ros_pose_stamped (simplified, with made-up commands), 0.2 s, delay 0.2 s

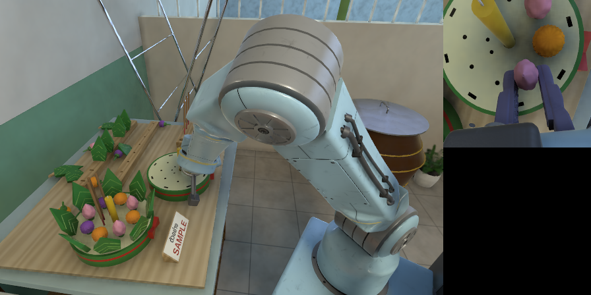R 517 39 87, 56 -37 -74, -55 -84 1, 20. Base. Camera 121 448 547, 47 -68 -56, -82 -57 1
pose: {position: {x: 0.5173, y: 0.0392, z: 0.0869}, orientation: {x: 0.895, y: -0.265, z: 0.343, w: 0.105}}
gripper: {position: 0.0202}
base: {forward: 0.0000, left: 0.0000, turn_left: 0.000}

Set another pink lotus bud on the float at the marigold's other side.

pose: {position: {x: 0.5175, y: 0.0390, z: 0.0794}, orientation: {x: 0.895, y: -0.264, z: 0.343, w: 0.105}}
gripper: {position: 0.0162}
